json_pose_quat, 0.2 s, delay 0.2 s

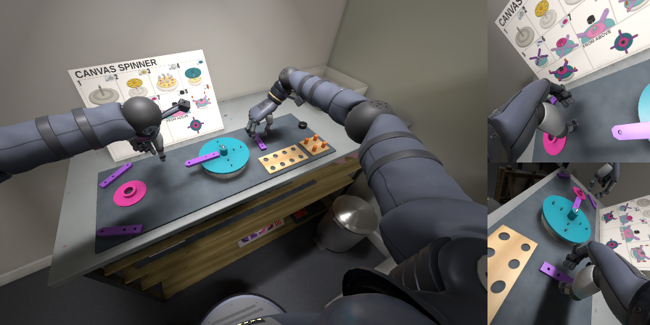R 643 -266 901, 0 -1 -100, -5 100 -1, 31, tips 15 24 124, 24 70 125, 6 70 126, -10 40 66, -21 40 59. L 598 97 952, 0 0 -100, -91 -42 0, 31, tips 15 -24 124, 24 -69 125, 7 -70 125, -10 -41 66, -21 -39 59. Base. Camera 126 -26 1356, 64 -22 -74, -32 -95 0
{"right": {"position": [0.643, -0.266, 0.901], "rotation": [0.001, -0.024, 1.000, -0.003], "gripper": 0.031, "thumb": [0.015, 0.024, 0.124], "index": [0.024, 0.070, 0.125], "middle": [0.006, 0.070, 0.126], "ring": [-0.010, 0.040, 0.066], "little": [-0.021, 0.040, 0.059]}, "left": {"position": [0.598, 0.097, 0.952], "rotation": [0.001, 0.843, -0.538, 0.000], "gripper": 0.031, "thumb": [0.015, -0.024, 0.124], "index": [0.024, -0.069, 0.125], "middle": [0.007, -0.070, 0.125], "ring": [-0.010, -0.041, 0.066], "little": [-0.021, -0.039, 0.059]}, "base": [0.000, 0.000, 0.000]}

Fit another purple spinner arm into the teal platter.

{"right": {"middle": [0.007, 0.070, 0.125], "ring": [-0.010, 0.041, 0.065]}, "left": {"position": [0.616, 0.192, 0.951], "rotation": [-0.002, 0.888, -0.460, 0.000], "thumb": [0.015, -0.023, 0.124], "middle": [0.007, -0.069, 0.125]}}
